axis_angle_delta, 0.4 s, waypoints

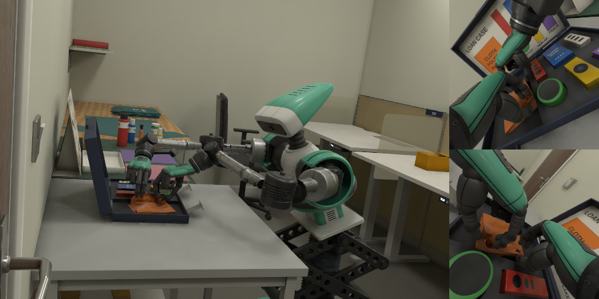R 724 75 45, 11 34 -93, 18 91 36, 21, tips 15 29 124, 24 65 125, 6 65 125, -10 40 66, -22 40 58. L 644 74 43, 28 2 -96, -96 2 -28, 22, tips 15 -28 124, 24 -65 125, 6 -65 125, -10 -41 64, -22 -39 58. Base. Camera 917 1696 541, -27 -94 -19, -96 25 12

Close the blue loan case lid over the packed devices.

right position: -1.2 -2.8 4.7; rotation: -0.26 0.31 -0.92 5.6; gripper: 4.4; thumb: 0.0 -1.2 0.0; index: 0.0 1.1 0.0; middle: 0.0 1.2 0.0; ring: 0.0 0.0 0.0; little: 0.0 0.0 0.0
left position: -0.6 2.9 5.0; rotation: -0.16 0.06 -0.99 11.9; gripper: 5.6; thumb: 0.0 1.7 0.0; index: 0.0 -1.8 0.0; middle: 0.0 -1.7 0.0; ring: 0.0 0.0 0.2; little: 0.1 0.0 0.2
base: 0.0 0.0 0.0
